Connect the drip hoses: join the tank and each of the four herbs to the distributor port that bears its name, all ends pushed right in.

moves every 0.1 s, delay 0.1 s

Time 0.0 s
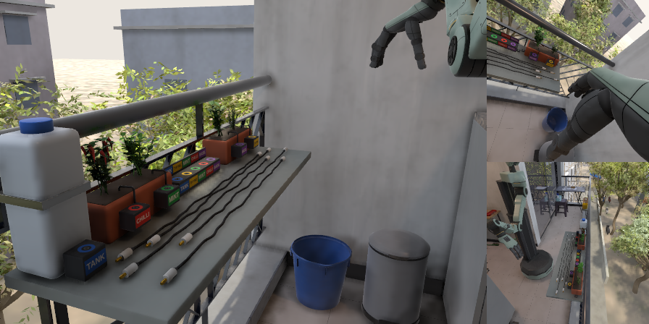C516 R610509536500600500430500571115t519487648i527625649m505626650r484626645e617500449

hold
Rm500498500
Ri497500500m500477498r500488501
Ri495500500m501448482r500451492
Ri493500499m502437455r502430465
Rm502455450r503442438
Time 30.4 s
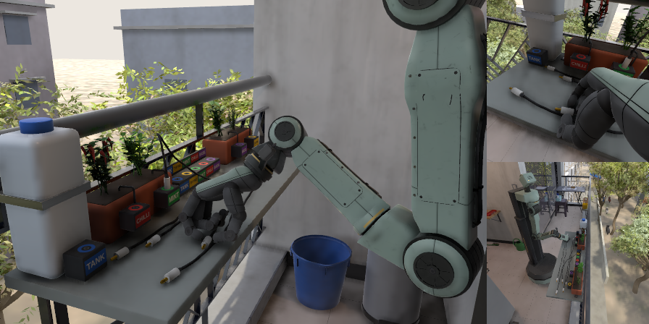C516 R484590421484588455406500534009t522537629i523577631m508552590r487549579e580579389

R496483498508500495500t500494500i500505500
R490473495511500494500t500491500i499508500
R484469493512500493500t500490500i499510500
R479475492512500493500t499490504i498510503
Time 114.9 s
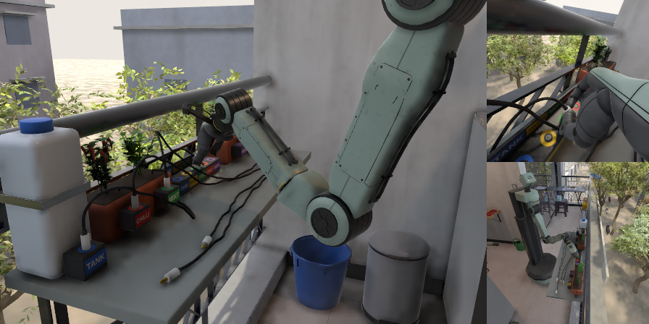C516 R468576514455588515505485599000t521542628i525568631m508553576r486551568e546576422

R500498499497506516500
R499498499498506516500
R499497499498506516500
R500498499498507517500
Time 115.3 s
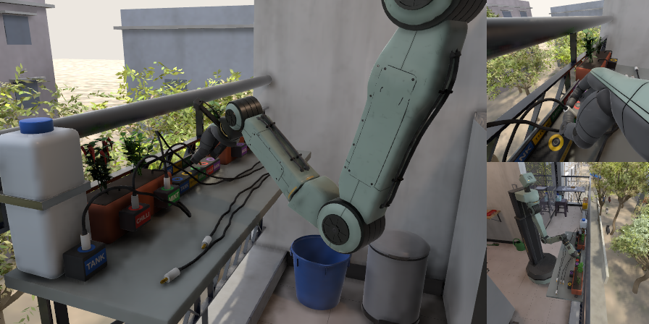C516 R466574513435574517518494598000t521542628i525568631m508553576r486551568e552578417

R500498499499507517500
R500499499500507517500
R499499499500508517500
R499499498500508517500
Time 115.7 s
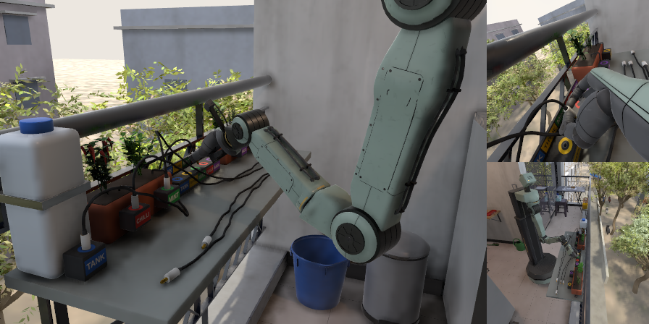C516 R466573513421557523528500596000t521542628i525568631m508553576r486551568e556579413

R499499498501507516500
R499500499501506513500
R500501500500504507500
R500500500
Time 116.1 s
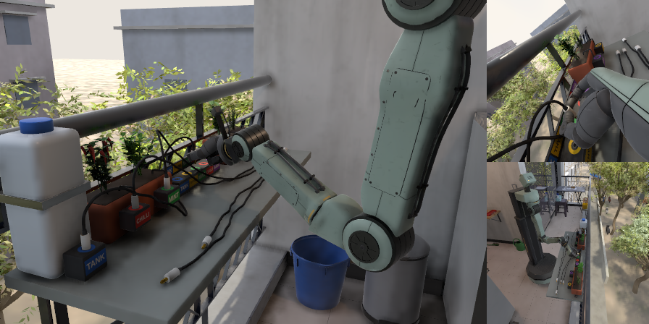C516 R465572513414540531537506593000t521542628i525568631m508553576r486551568e561580408

hold
hold
R498500491
R495501481
R493501477501500501500
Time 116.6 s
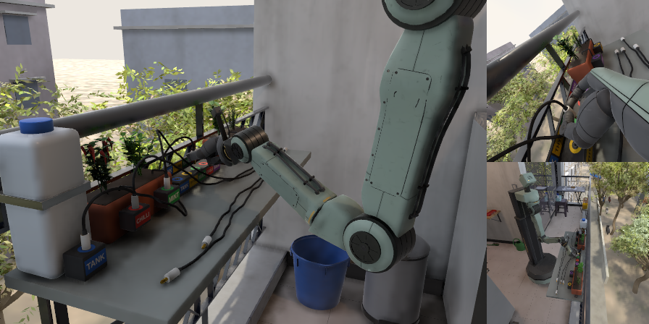C516 R465572512414539532537506593000t521542628i525568631m508553576r486551568e561580407

R492501477
R493501477500500500500
R493501479
R496501488
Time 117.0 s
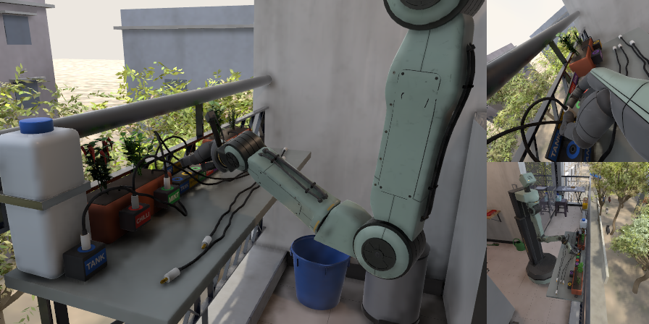C516 R462572501414539533538506592000t521542628i525568631m508553576r486551568e564580403

R499500496
R500500500
hold
R499500499
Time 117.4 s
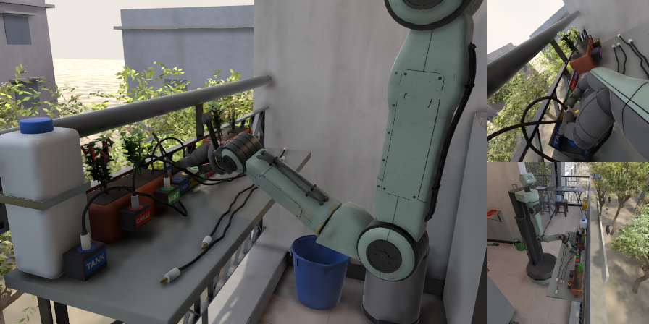C516 R461572498414539533538506592000t521542628i525568631m508553576r486551568e565580402

R496500492498500498500
R494500485496499496500
R493501483495499496500
R493502485495499496500
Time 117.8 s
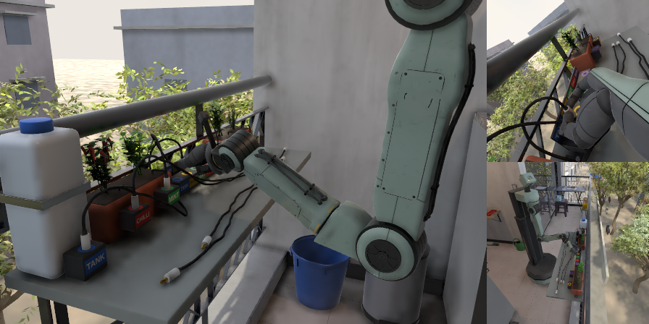C516 R459573494415543530537508592000t521542628i525568631m508553576r486551568e564580402

R496501491
hold
hold
R500500500
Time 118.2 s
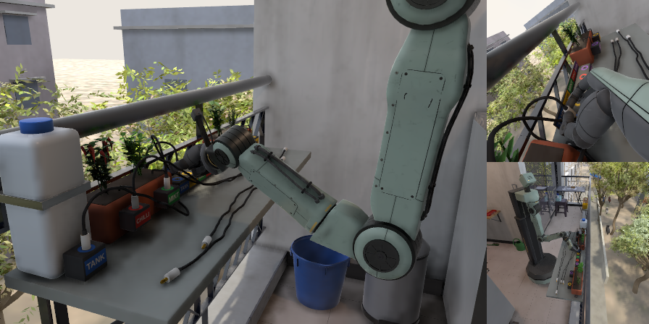C516 R457573491416546528537510592000t521542628i525568631m508553576r486551568e563580403

hold
R499500500502501504500
R498500500505501508500
R499501500506501510500
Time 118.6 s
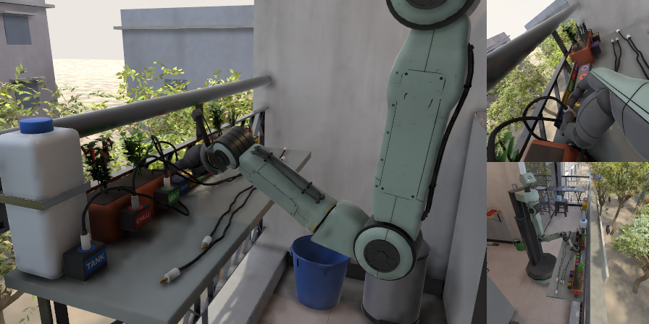C516 R457573491415544529537510592000t521542628i525568631m508553576r486551568e564580402

R499502500506501509500
R499501500504501506500
hold
hold
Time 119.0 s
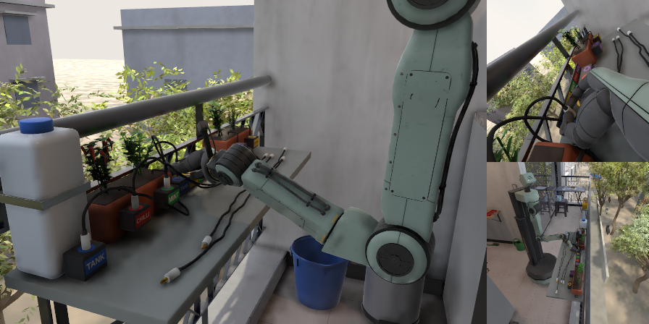C516 R456573491411531534537507592000t521542628i525568631m508553576r486551568e568580400

R501502499498500499500
R501504499496500498500
R500504500
R500505500
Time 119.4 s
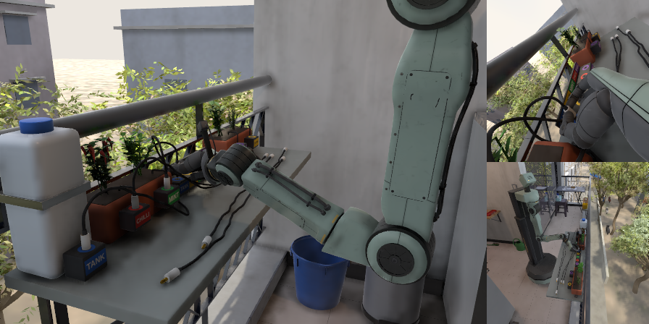C516 R457574491411533533538510592000t521542628i525568631m508553576r486551568e568580400

R500505500
R500504500
R500503500
hold
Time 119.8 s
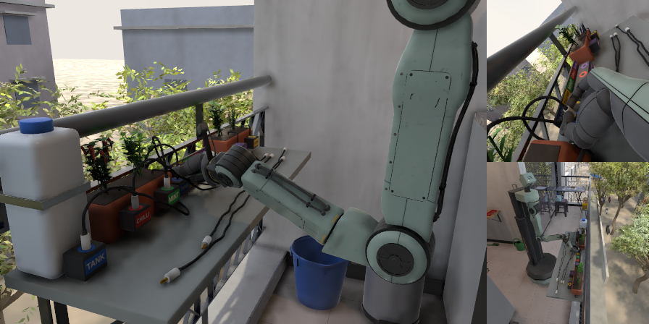C516 R457576491411533533538510592000t521542628i525568631m508553576r486551568e568580400

hold
hold
R500504499500499499500
R500506499501498498500
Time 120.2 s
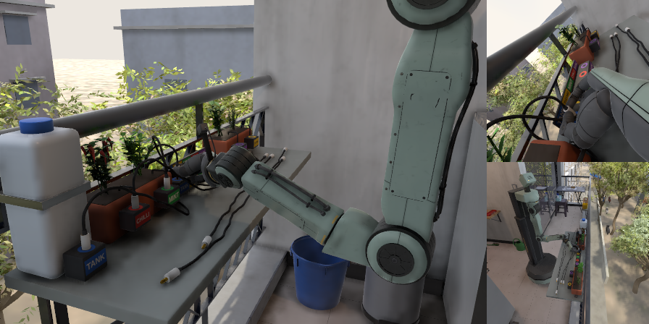C516 R457576491411533533538510592000t521542628i525568631m508553576r486551568e568580400

R500507500501493498500
R500507501500488499500
R501505501499486500500
R501504501499486500500
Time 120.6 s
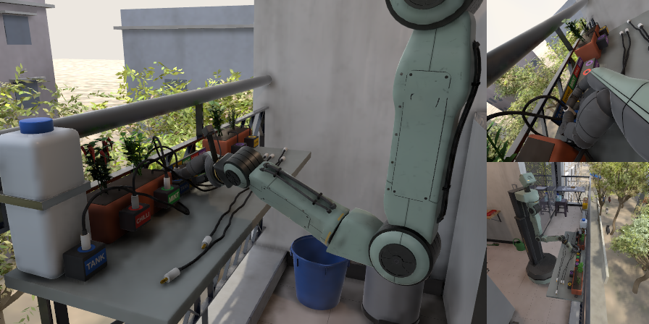C516 R456577490409534521526508596000t521542628i525568631m508553576r486550567e569580399

R500504501500490500500
R500504500500495500500
hold
hold
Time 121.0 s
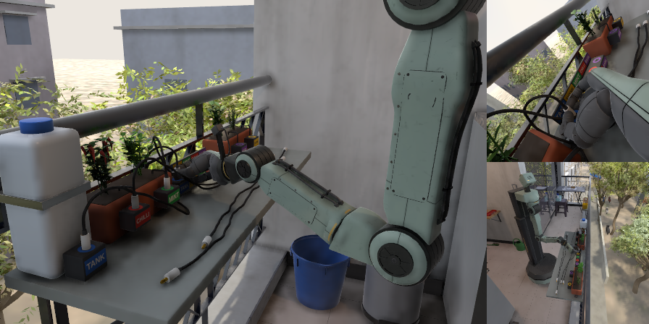C516 R456577490407534510514508599000t521542628i525568631m508553576r486550567e569580399

Rm500501500r500501500
R500503500t503515493i503484491m500500501r500501501
Rt502508497i501493495m500499506r500499506
Rt501500500i500502498m500500507r500496508
Rt501497501i499505499m500498510r500497509
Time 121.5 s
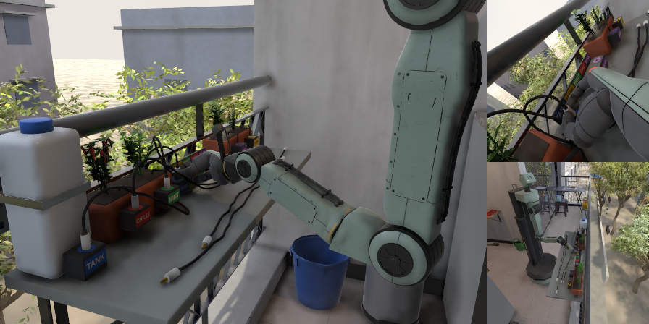C516 R456577490407534510514508599000t521542628i524569631m508553580r487550571e569580399

Rm500500505r500500509
Rt500497501i499503500m500500504r500501508
R499500501501500500500i500501500m500501505r500502506
R499497501502500500500t500497501r500501503
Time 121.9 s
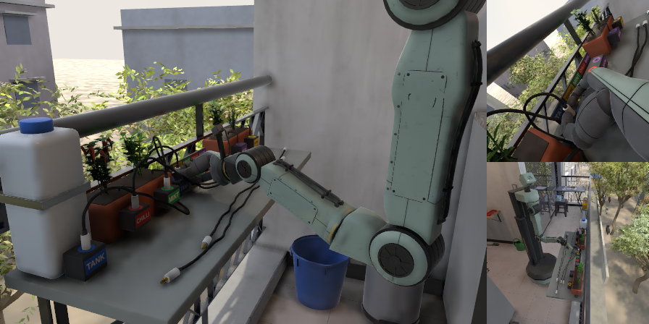C516 R457577490407535510514508599003t522540628i524574630m508552586r487548582e570580398

R498493501503500500500i500499500m500501505r500501501
R498489501504500500500t501499501i500500501m500501501r500500499
R498489501504500500500t500504500i500497500m500500499r500500497
R499493501503500500500t500505500i500495500r500499497
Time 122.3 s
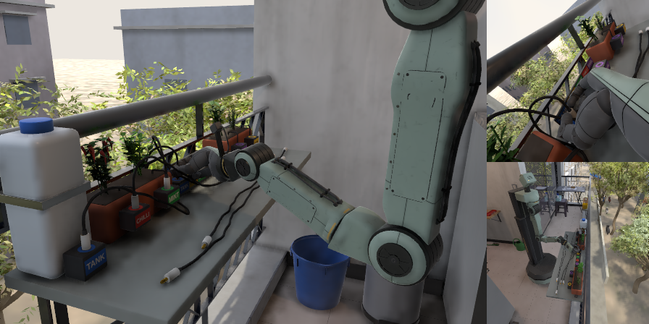C516 R456574491407534512514503599006t522538629i524574631m508553591r487549583e569580399

R500496500502500500500t500505500i501495500
R500499500t500503500i501495500
R500501500t500503500i501495500
R500502500t500503500i500495500
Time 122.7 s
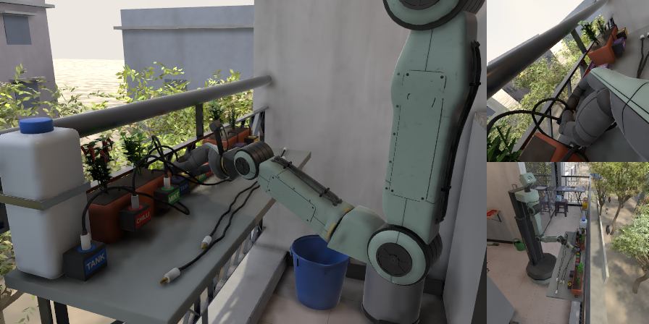C516 R456573491407534513514501599000t522544629i525568631m508552590r487548580e569580399

R500505500t500498500i500495500
R500507500t501507496i501493496m500500499r500500499
R500511500500500499500t502520488i504483488m500500497r500500497
R500514500t504531480i506475480m500500496r500500496
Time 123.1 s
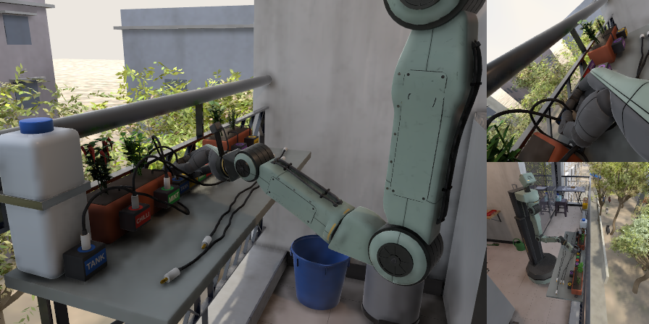C516 R456574491407534513514500599000t523544629i525564630m508552589r487548579e569580399

R500517500499503499500t504532479i506473479m500500496r500500496
R500520500499508499500i506474481m500500496r500500496
R500523500499511499500m500500496r500500497
R500526500498513498500t503530481m500500496r500500497
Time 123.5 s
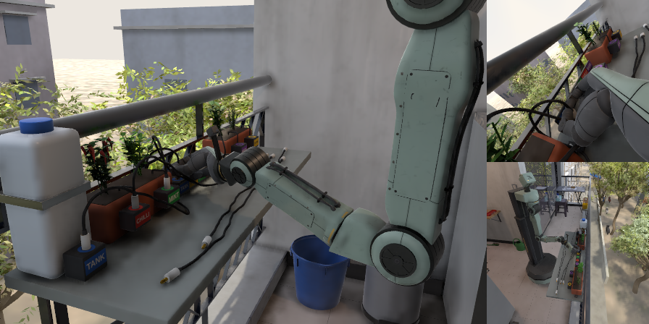C516 R456574491408533522523499597000t524546627i526564628m508552583r487548574e569580399

R500529500498515498500m500500496r500501497
R501529500498511498500
R502529501498505498500t503529482i505474483m500500496r500501497
R502528501498502499500
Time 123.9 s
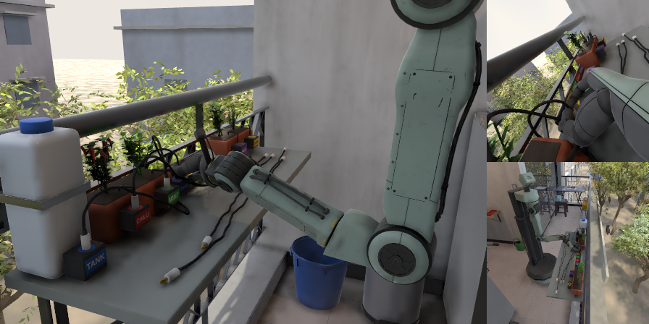C516 R456575491412533534536499593000t525546626i526564627m508552579r487549571e568580400

R502528501
Rm500502499r500502498
hold
R503528503
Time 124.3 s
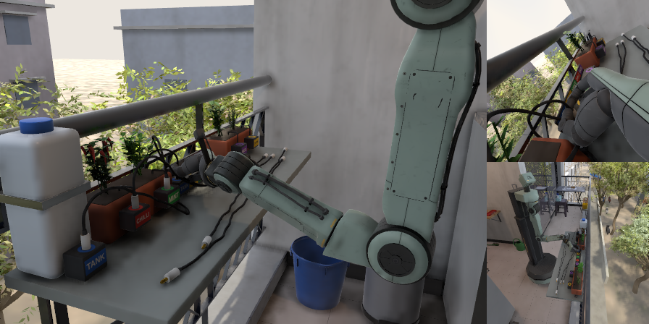C516 R455575491412533535536499593000t525546626i526564628m508554576r487551568e567580400

R506526506
hold
R506525505
hold
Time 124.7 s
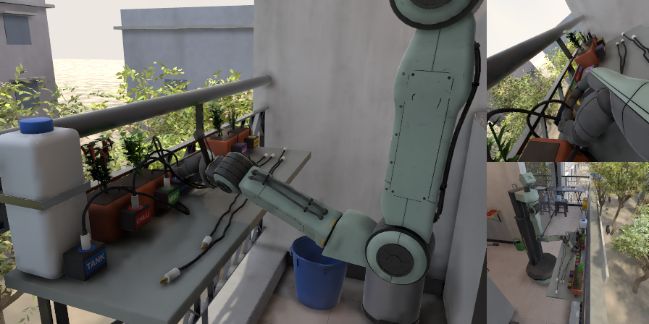C516 R455576492412533534536500593000t525545627i526564628m508554576r487551567e567580400

hold
R504515502
R503506501t502527484i505477485
R502500501t502525486i504479487
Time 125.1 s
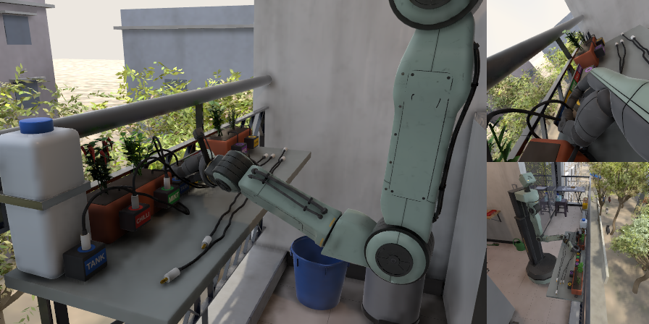C516 R456576492413535535537500593000t525545627i526564629m508554576r487551567e567580400

R502495501t502523487i504481488
R502495501t502522488i504482489
Rt502521488i504482489
Rt501515492i503489493m500500502r500499503
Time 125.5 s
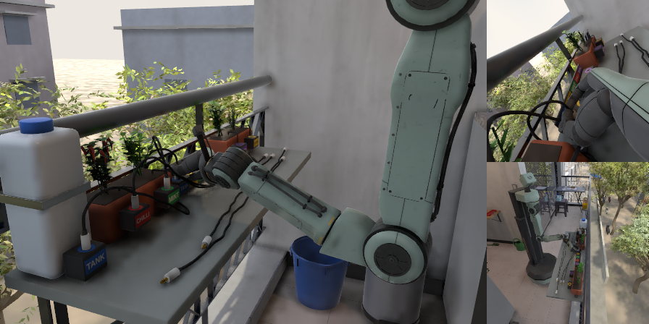C516 R456575492413535535537501593000t524545628i525564630m508554576r487551567e567581400

Rt499502497i500501498m500499504r500499506
Rt499494500i499510500m500498511r500497511
Rt499492500i499511500m500499507
Rt499492501i498510501m500500503r500499506
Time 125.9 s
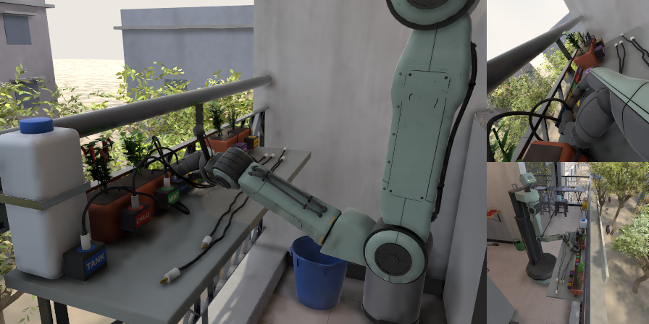C516 R456574492413534535537500593001t523541628i524570629m508552584r487549576e567580400

Rt499496501i499504501m500500503
Rt500499500m500500505
Ri500499500
hold
